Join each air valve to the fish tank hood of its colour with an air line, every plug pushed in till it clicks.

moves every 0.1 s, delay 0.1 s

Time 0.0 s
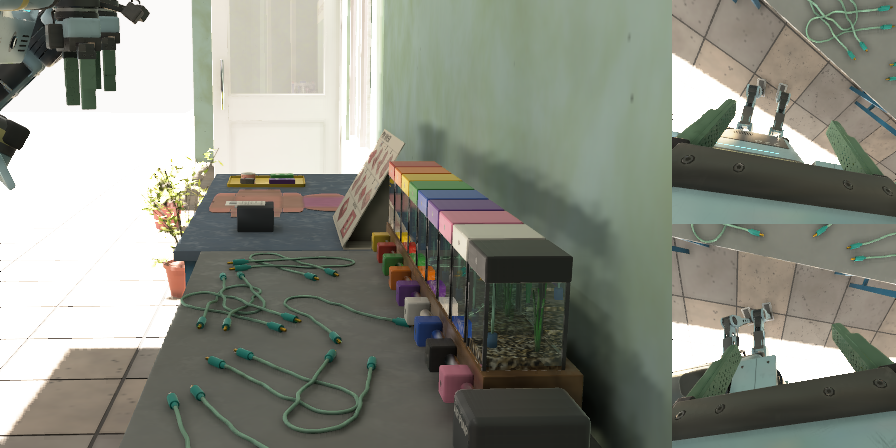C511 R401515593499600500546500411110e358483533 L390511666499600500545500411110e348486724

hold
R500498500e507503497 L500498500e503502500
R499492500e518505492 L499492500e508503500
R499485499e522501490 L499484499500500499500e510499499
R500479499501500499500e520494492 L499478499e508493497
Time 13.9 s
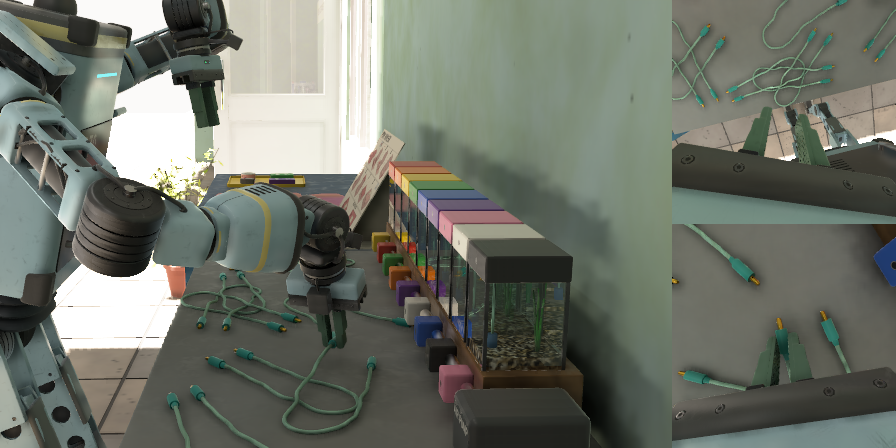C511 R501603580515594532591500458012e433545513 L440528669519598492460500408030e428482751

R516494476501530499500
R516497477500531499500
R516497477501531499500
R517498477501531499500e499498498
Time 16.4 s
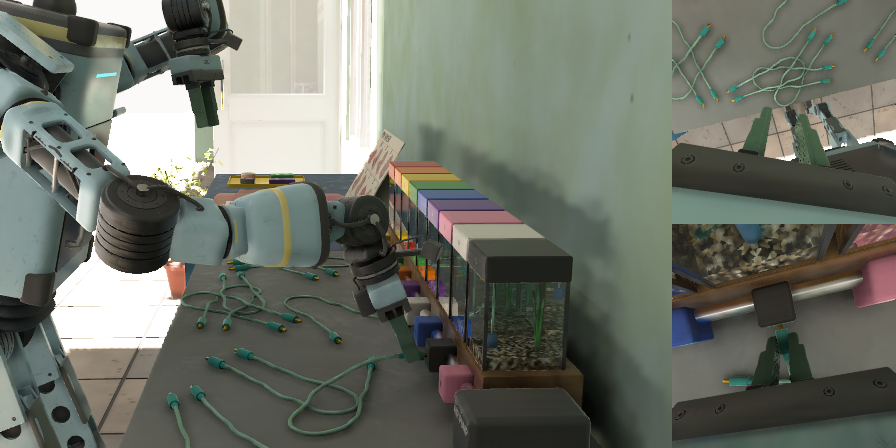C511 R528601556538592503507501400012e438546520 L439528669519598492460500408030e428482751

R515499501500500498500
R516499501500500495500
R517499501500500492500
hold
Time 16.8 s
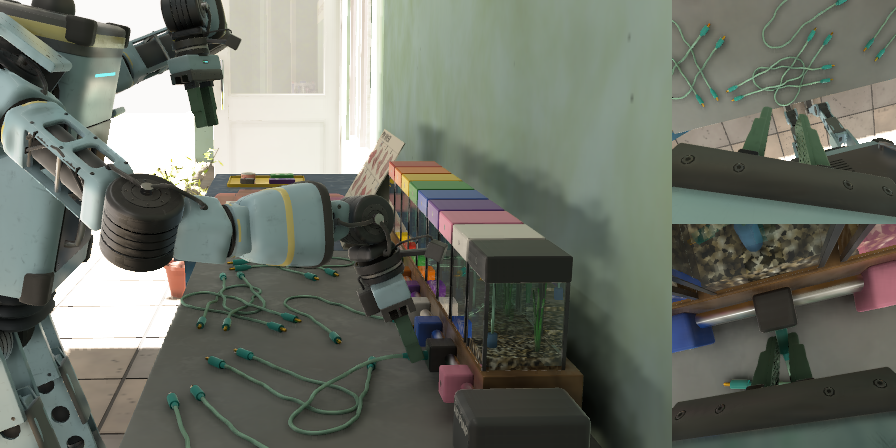C511 R529601556538592503507500400012e439546522 L438528669519598492460500408030e428482751

R516498501501500496500
R512499500501500498500 L505501500
R509499500500500498500
R508499500
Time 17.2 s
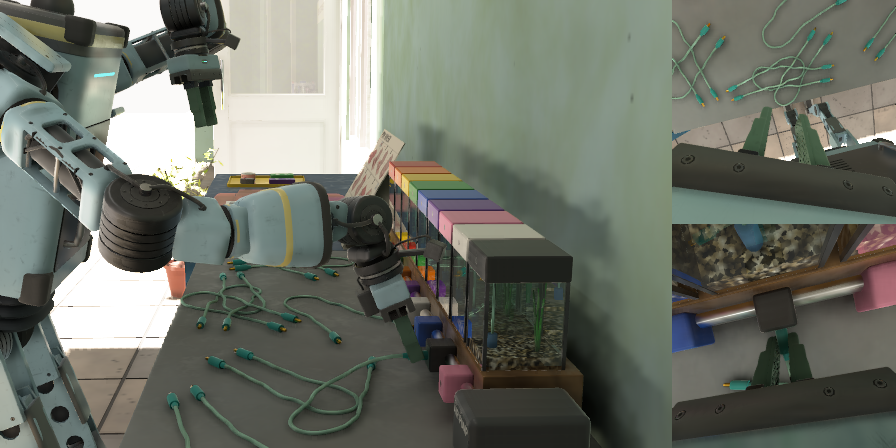C511 R529601556538592503507500400012e440546521 L439528669519598492460500408030e428482751

hold
L502501500
hold
R508499501
R505500501500500499500
R501500500500500500518
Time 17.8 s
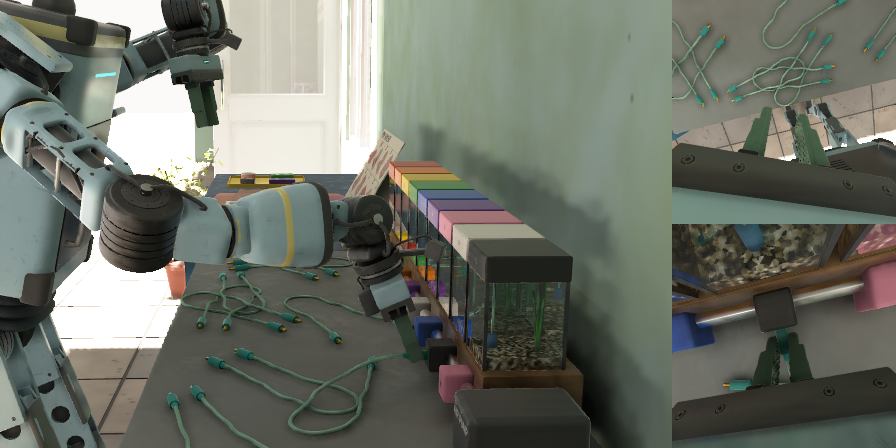C511 R529601556538592502507500400012e440546521 L439528669519598492460500408030e428482751

hold
R500501500
R499500500500500500500
R498498500
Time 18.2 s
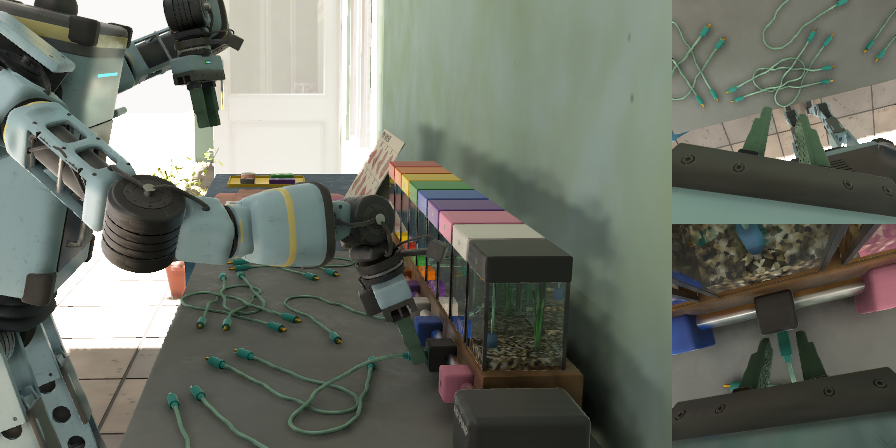C511 R530601557538593502507500400030e440546521 L440528669519598492460500408030e428482751

R493488499500499500500
R485479499500496500500e492489482
R473478497500486500500
R462483495500475501500
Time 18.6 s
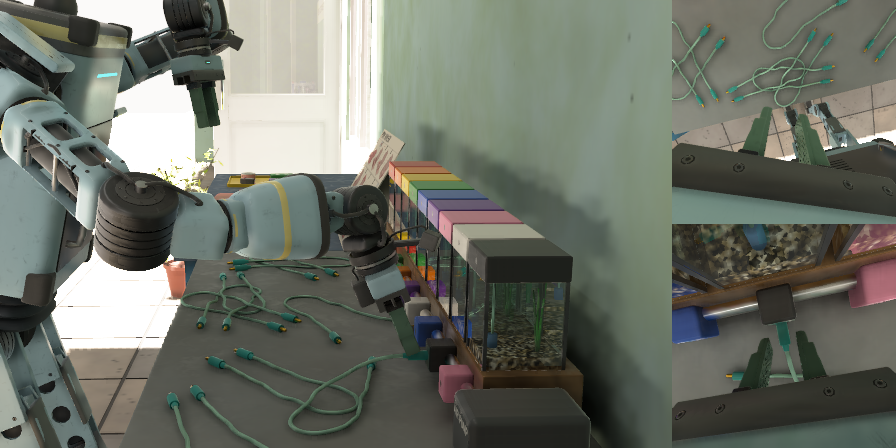C511 R525595556538592504512500401030e435542514 L440528669519598492460500408030e428482751

R457492494500469501500
R457499494500466501500
R455504494500466501500
R454504493500466501500
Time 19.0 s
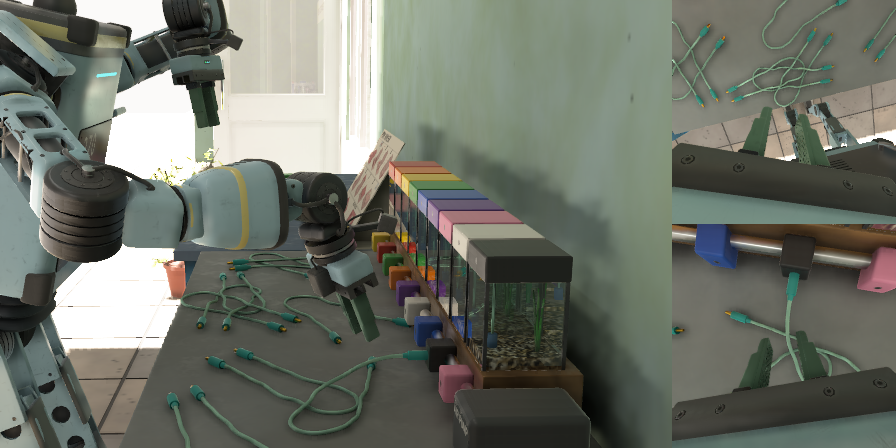C511 R506592554531593520556500417030e422537500 L440528669519598492460500408030e428482751

R453504493500466501500
R453504493500466501500
R453504493499466501500
R453504493499466501500
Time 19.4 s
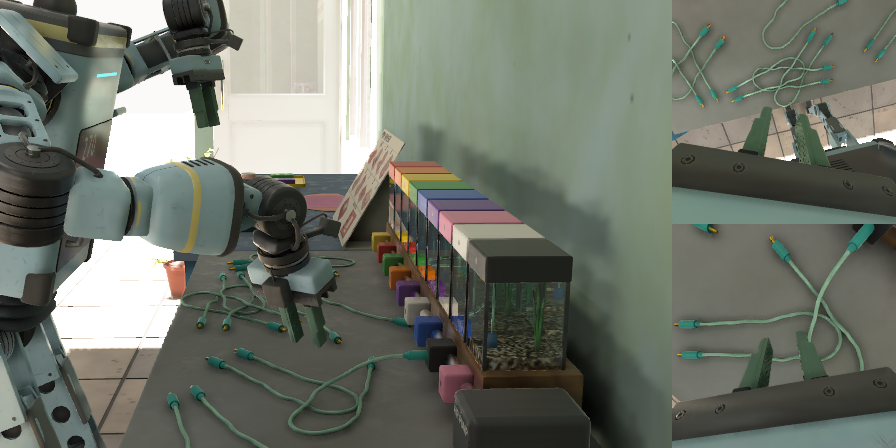C511 R485594551516593532590500455030e410530492 L440528669519598492460500408030e428482751

R453505493500466501500
R454505492500466500500
R454506493499466500500
R456507494499468501500
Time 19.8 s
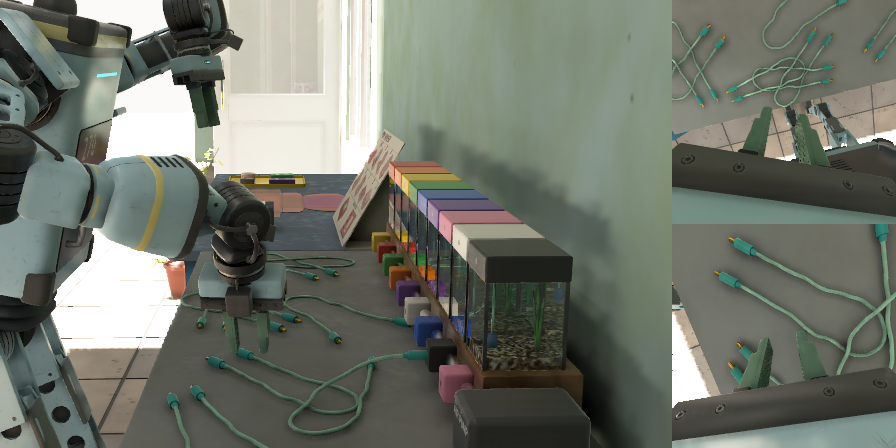C511 R464596547499593536600499506030e401523488 L440528669519598492460500408030e428482751

R467509495500474501500
R478509496500482500500
R489506498499490500500
R497502499
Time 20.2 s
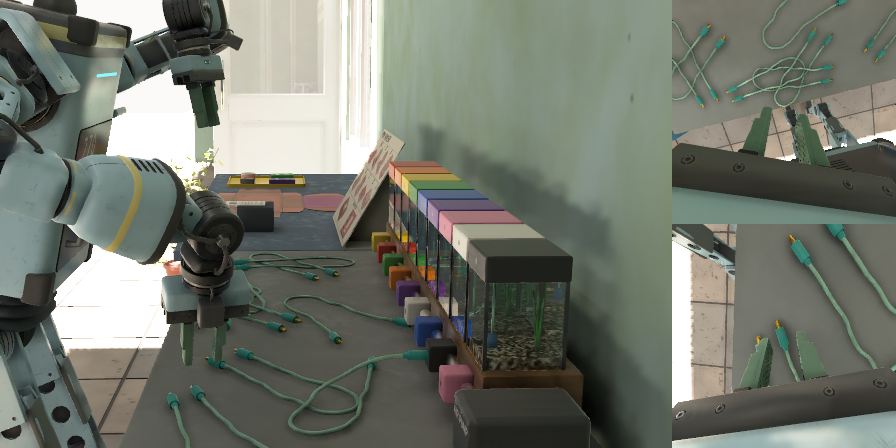C511 R451600546486594532592500539030e399521487 L440528669519598492460500408030e428482751

R500500500500500500500
hold
hold
R501509500500498500500
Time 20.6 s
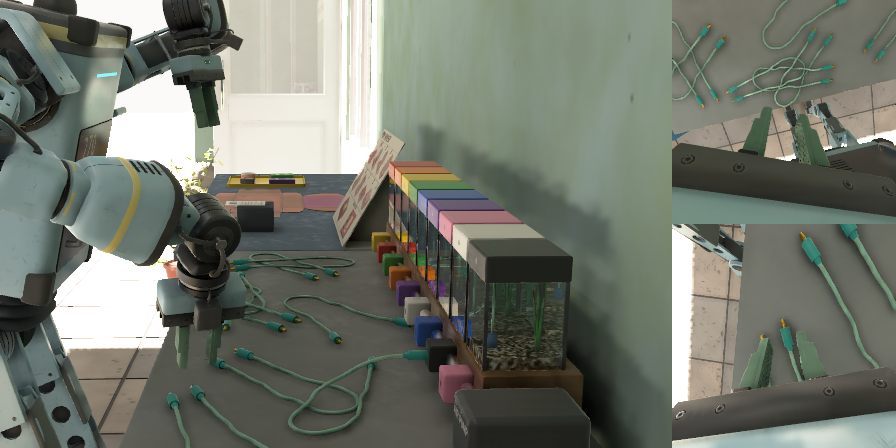C511 R451600545486594532592500540030e399521487 L440528669519598492460500408030e428482751

R501518500500496500500
R501521500500497500500
R501519499500498500500
R500517499
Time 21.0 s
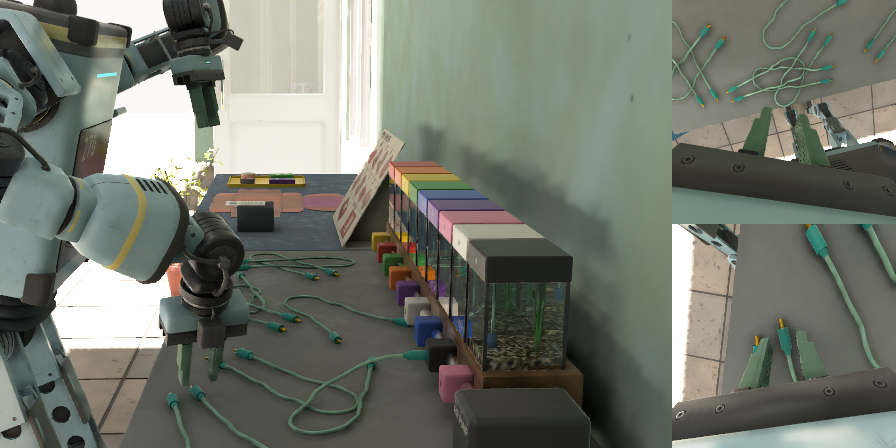C511 R451608545484594532590500544030e401526488 L440528669519598492460500408030e428482751

R500514500
R500508500
hold
hold
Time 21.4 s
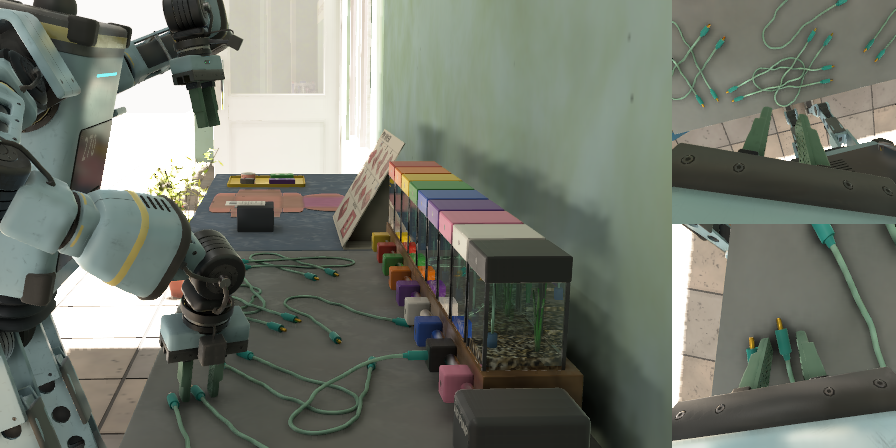C511 R451612545484594532590500545030e401528489 L440528669519598492460500408030e428482751

hold
R500500500500500500470
hold
hold
hold
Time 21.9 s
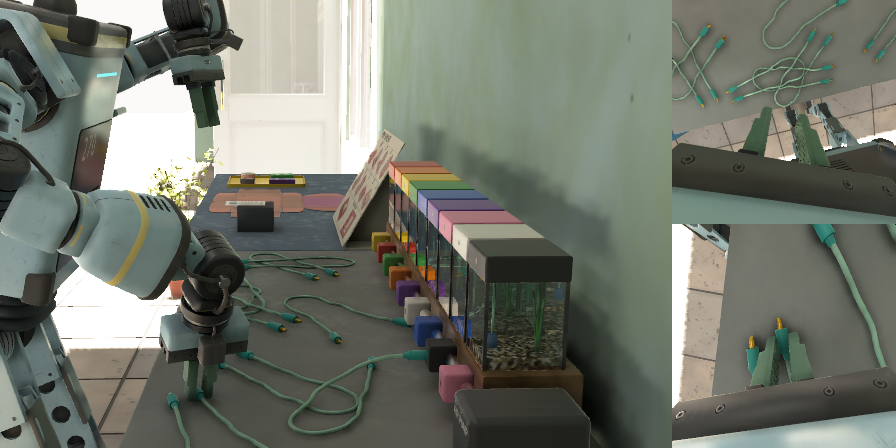C511 R451612545484594532590500545012e401528489 L440528669519598492460500408030e428482751

hold
hold
R505489499500504500500
R511479498500510500500
R523480495500519500500
